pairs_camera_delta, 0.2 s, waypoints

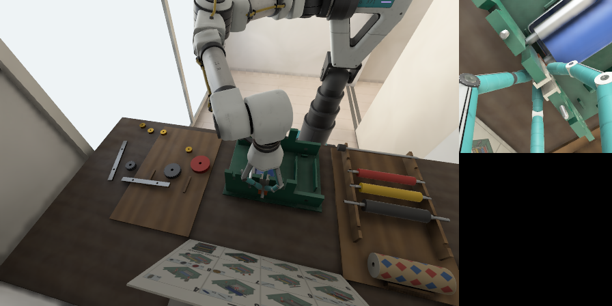R 100 95 625, 9 58 81, 97 -24 6, 16, tips 0 -9 200, 20 11 203, -8 8 201. Base. Camera 644, -4 -63 -77

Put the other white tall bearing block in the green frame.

position x=+0 y=+1 z=+2 rotation rx=-0.1 ry=-0.3 rz=+0.3 grip=-14 thumb thumb_x=+0 thumb_y=+3 thumb_z=-1 index index_x=-12 index_y=-7 index_z=-4 middle middle_x=+5 middle_y=+2 middle_z=-1 | base forward=+0 left=+0 turn_left=+0.0
